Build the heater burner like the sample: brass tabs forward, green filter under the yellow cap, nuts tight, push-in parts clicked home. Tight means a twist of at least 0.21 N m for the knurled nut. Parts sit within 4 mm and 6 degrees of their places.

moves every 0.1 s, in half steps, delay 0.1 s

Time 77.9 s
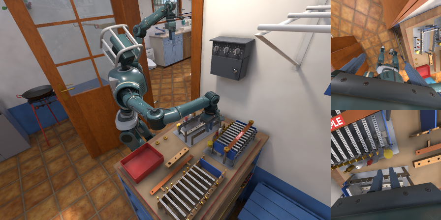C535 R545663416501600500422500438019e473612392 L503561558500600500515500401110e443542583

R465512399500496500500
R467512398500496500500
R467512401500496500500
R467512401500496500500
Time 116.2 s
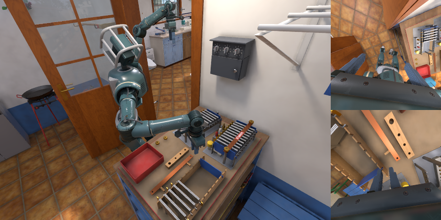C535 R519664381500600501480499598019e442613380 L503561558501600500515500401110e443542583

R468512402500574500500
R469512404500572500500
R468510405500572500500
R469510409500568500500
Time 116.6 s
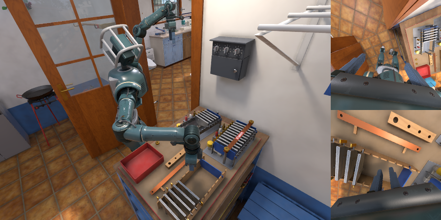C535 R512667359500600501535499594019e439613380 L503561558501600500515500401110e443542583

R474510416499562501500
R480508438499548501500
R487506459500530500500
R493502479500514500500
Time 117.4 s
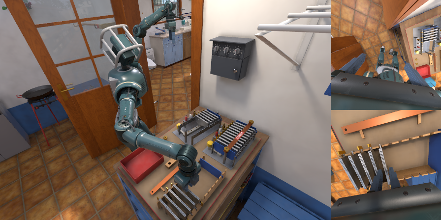C535 R506669341500600500573500568019e442613380 L503561558501600500515500401110e443542583

R499530499496502501500
R500536500
R500534500
R500524500
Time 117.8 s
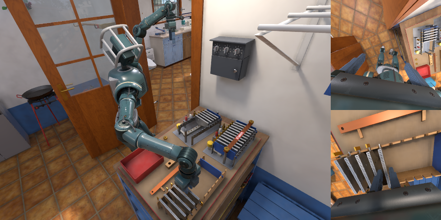C535 R506675341500600498574501568019e442613380 L503561558501600500515500401110e443542583

R500514500
R500508500
hold
hold
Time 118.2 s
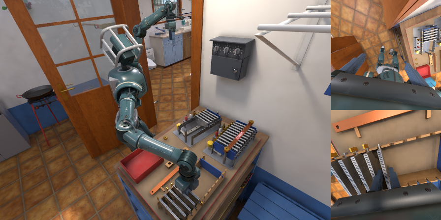C535 R506678341500600498573501568019e442613380 L503561558501600500515500401110e443542583

R500498500500500500481
hold
hold
hold
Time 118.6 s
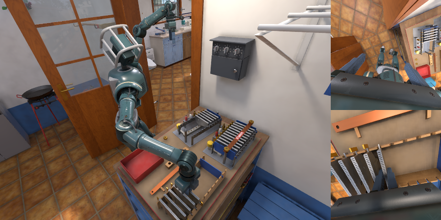C535 R506678341500600498573501568009e442613380 L503561558501600501515500401110e443542583

hold
hold
R500478500
R500450500500498500500
R500424506500496500500
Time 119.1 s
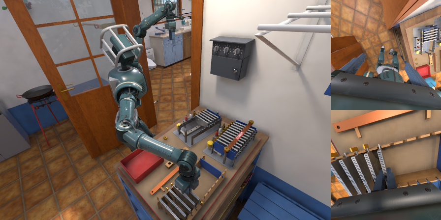C535 R506675341500600498573501568008e441613380 L503561557500600501515500401110e443542583

R503412517501488501500
R513426544500466500500
R524452572500442500500
R528474591500430500500
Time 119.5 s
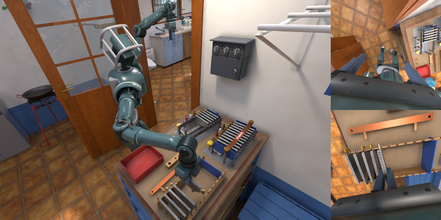C535 R508658348500600498559501580008e440612380 L503561558501600501515500401110e443542583

R531488599500426500500
R531496599500424500500
R531498599503424500500
R531496599503424500500
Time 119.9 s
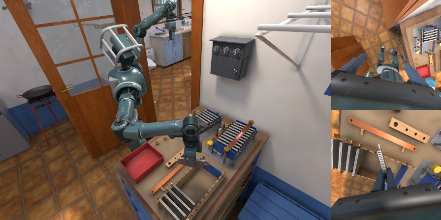C535 R514656369500600498507502600008e440612380 L503561558500600501515500401110e443542583

R531494599500424500500
R531496599500424500500
R532496598501424501500
R532496598501424501500
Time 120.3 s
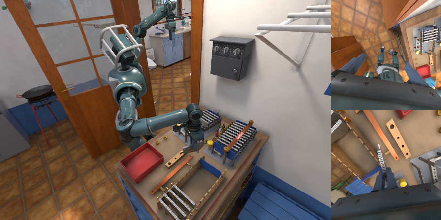C535 R520655388501600499457501590008e445613381 L503561558501600501515500401110e443542583

R531496596500424500500
R531494596500426500500e554500517 Le500500500
R531494599500424500500
R532494598500424500500
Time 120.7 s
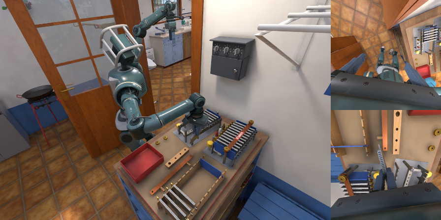C535 R527654413500600499411500545008e461614385 L503561557501600501515500401110e443542583

R529496598501424501500
R531496596500426500500
R531494596501426499500
R529494592500428500500
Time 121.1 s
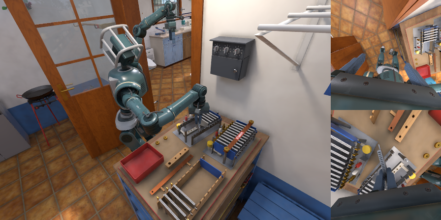C535 R533653435500600499401500489008e476615393 L503561557501600501515500401110e443542583

R526496584500434500500e559494543
R521498567500450500500
R513498544500466500500
R506498520500482500500
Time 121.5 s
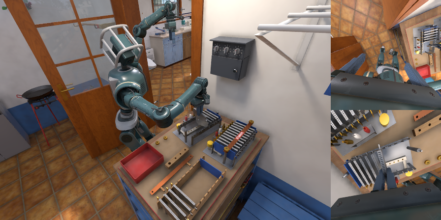C535 R538652450500600499413499450008e484614401 L503561558501600501515500401110e443542583

R503498506
hold
hold
R499522499501502501500
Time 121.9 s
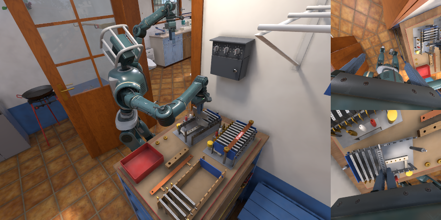C535 R538652453500600499418499443008e486614402 L503561558501600501515500401110e443542583

R497546500
R499564499501502499500
R500568500
R500558500
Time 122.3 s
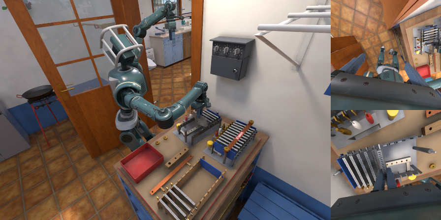C535 R538663453500600500417500445008e485617401 L503561558501600500515500401110e443542583

R500544500
R500530500
R500520500
R500510500
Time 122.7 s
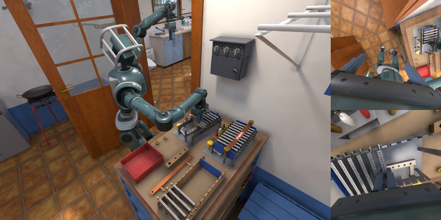C535 R538672453500600500417500444008e484621401 L503561558501600500515500401110e443542583

hold
hold
R500500500500500500510
R500500500500500500505
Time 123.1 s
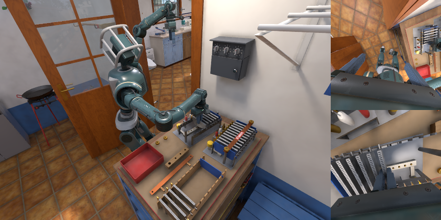C535 R538672453500600500417500444012e484621401 L503561558501600500515500401110e443542583

hold
hold
hold
hold
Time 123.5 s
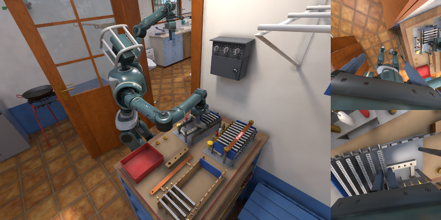C535 R538672453500600500417500444013e484621401 L503561558501600500515500401110e443542583

hold
hold
hold
hold
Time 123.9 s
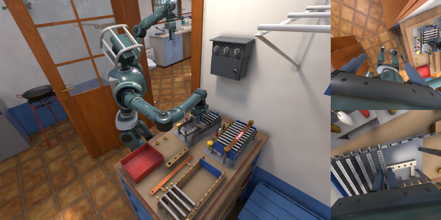C535 R538672453500600500417500444013e484621401 L503561558501600500515500401110e443542583

hold
hold
hold
hold
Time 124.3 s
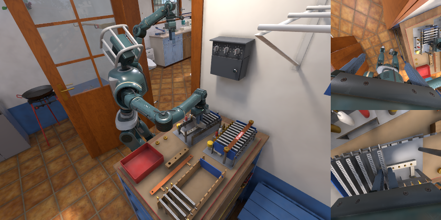C535 R538672453500600500417500444013e484621401 L503561558501600500515500401110e443542583

hold
hold
hold
hold
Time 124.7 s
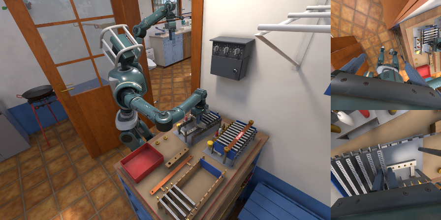C535 R538672453500600500417500444013e484621401 L503561558501600500515500401110e443542583

hold
hold
R500498500
R500478500
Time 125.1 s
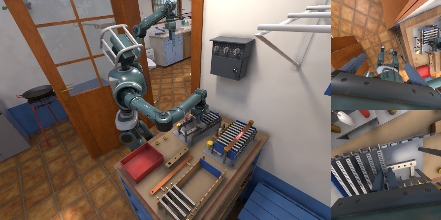C535 R538672453500600500417500444013e484621401 L503561558501600500515500401110e443542583

R500454497500502500500
R494436483500512500500
R487428465500528500506
R476452436500548500500
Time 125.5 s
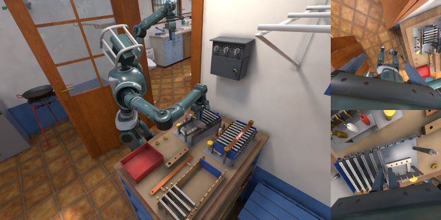C535 R537660449500600500411500453013e482617399 L503561558500600500515500401110e443542583

R468486414501564501500
R467506401501572501500
R467510401500572500500
R467512404499572501500
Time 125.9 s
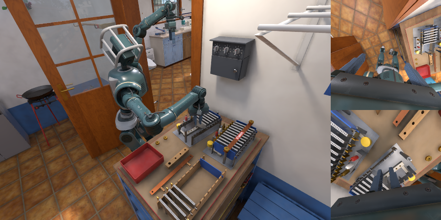C535 R531658431500600501400500497019e471616391 L503561557500600500515500401110e443542583

R467512404500572500500
R467512401500574500500
R467512401500574500500
R467512401500574500500
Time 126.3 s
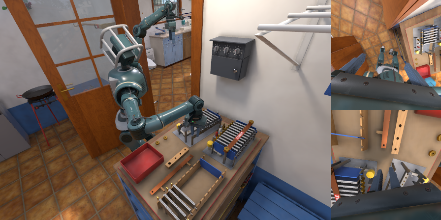C535 R523661406500600500418500557019e452614382 L503561558501600500515500401110e443542583

R468510402501572501500
R468510402500572503500
R465512402499572501500
R465512402500572500500
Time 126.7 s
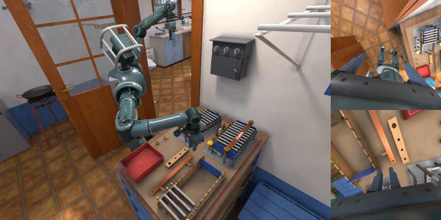C535 R516664384500600500460500592019e441612380 L503561558500600500515500401110e443542583

R467512401500572500500
R468512402500572500500e479502496
R468510402499572501500
R468510402499572501500
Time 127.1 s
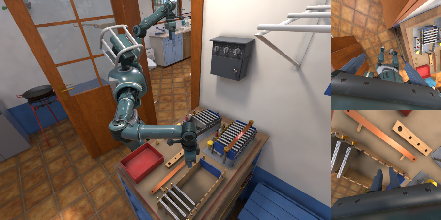C535 R509666363500600501514499599019e436612379 L503561558501600500515500401110e443543583

R467512401500572500500
R468510408500568500500
R471510416499562501500
R479508436499548501500
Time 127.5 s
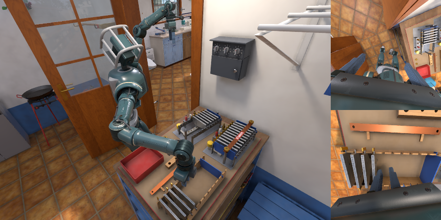C535 R502668342500600501562500578019e437612380 L503561558501600500515500401110e443543583

R489504458500532500500
R494502480499516499500
hold
R500500500
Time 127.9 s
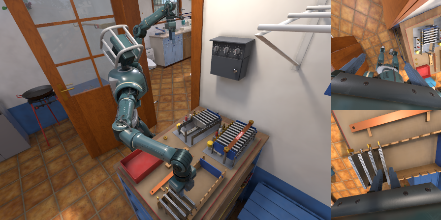C535 R501669336501600500573500568019e439612380 L503561558501600500515500401110e443543583

hold
R501502499
R500516497499498501500
R499530499499498504500
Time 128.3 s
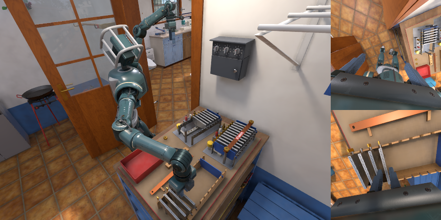C535 R501670336500600499573500568019e439612380 L503561558501600500515500401110e443543583

R500534500
R501532499
R500524500
R500516500
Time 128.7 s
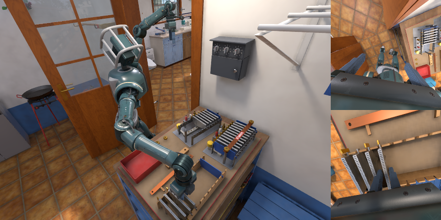C535 R501677336498600499573502569019e441613380 L503561558501600500515500401110e443543583

hold
hold
R499500501500500500481
hold
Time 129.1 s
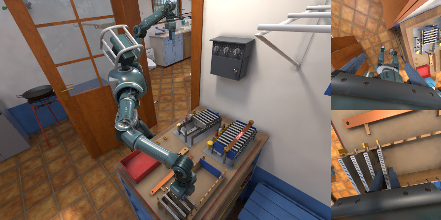C535 R501678336499600499573502569018e441613380 L503561558501600500515500401110e443543583

R499500499
hold
hold
hold
R500478500
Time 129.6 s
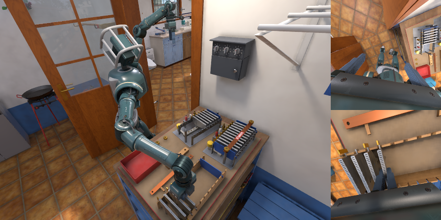C535 R501678336499600499573502569008e441613380 L503561558501600500515500401110e443543583

R500454500
R499428501
R500410506
R504404516
